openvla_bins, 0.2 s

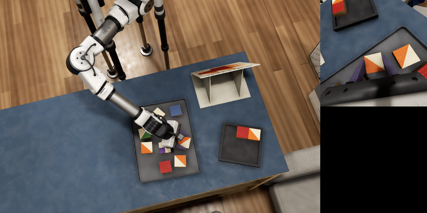R 105 154 1434, 61 38 70, -24 93 -30, 49. Base. Camera 1433, -7 -34 -94

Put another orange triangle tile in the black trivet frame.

127 121 109 128 128 128 87 128 128 128
